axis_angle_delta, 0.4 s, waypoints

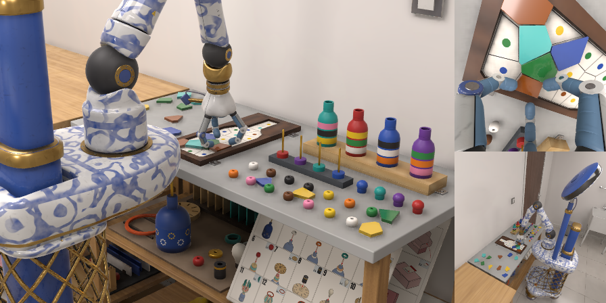R 417 45 29, 9 7 -99, 100 -1 9, 46, tips 0 -31 133, 27 15 133, -27 16 133. Base. Camera -812 -1275 708, 64 67 -36, 72 -69 0

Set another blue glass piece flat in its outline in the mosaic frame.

position: 0.0 13.7 0.5; rotation: -0.06 0.19 -0.98 26.9; gripper: 4.6; thumb: 0.0 0.0 0.0; index: 0.0 0.0 0.0; middle: 0.0 0.0 0.0
base: 0.0 0.0 0.0
